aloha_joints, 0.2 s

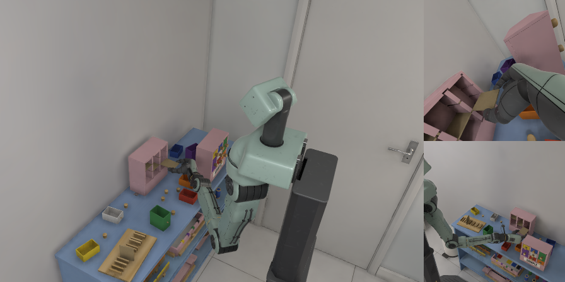R joints 51 10 85 20 -23 59, 574 -488 117, 94 -7 -33, -9 -100 -3, 36, tips 20 18 149, 19 94 150, 8 54 76, -14 51 68. Torso joints 666. Base. Camera -113 918 1375, 27 -77 -57, -92 -38 8
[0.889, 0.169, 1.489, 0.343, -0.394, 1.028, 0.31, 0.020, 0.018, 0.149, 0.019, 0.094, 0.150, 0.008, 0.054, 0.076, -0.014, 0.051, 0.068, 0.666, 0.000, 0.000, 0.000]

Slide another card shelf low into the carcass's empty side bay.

[0.881, 0.177, 1.480, 0.326, -0.391, 1.047, 0.18, 0.021, 0.033, 0.147, 0.022, 0.079, 0.148, 0.008, 0.054, 0.076, -0.014, 0.051, 0.068, 0.666, 0.000, 0.000, 0.000]
